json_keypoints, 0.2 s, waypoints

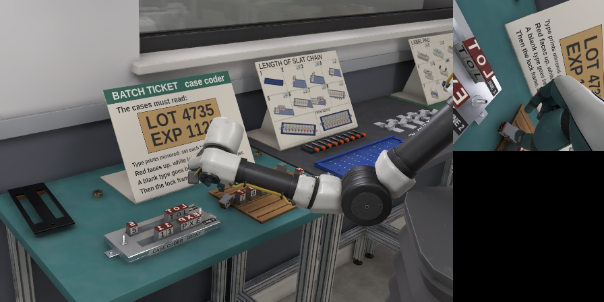R 537 -364 78, -29 -44 -85, 86 -51 -3, 16, tips 15 25 124, 15 69 125, 7 44 74, -10 40 66, -21 39 60. Base. Camera 335 744 637, 14 -91 -38, -98 -17 5
{"arm": {"points": [571.1, -311.7, 180.5, 521.2, -355.1, 78.8, 552.5, -373.6, 77.8], "thumb": [14.8, 24.9, 124.3], "index": [15.4, 68.7, 125.2], "middle": [6.6, 43.9, 74.2], "ring": [-9.8, 40.2, 66.0], "little": [-21.1, 38.9, 59.7]}, "base": [0.0, 0.0, 0.000]}

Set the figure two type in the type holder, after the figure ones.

{"arm": {"points": [567.5, -309.0, 161.3, 511.1, -369.8, 72.6, 543.1, -387.9, 72.3], "index": [15.3, 68.9, 125.2], "middle": [6.6, 43.9, 74.3], "ring": [-10.3, 40.2, 65.3], "little": [-20.6, 39.0, 59.0]}, "base": [0.0, -0.1, 0.000]}
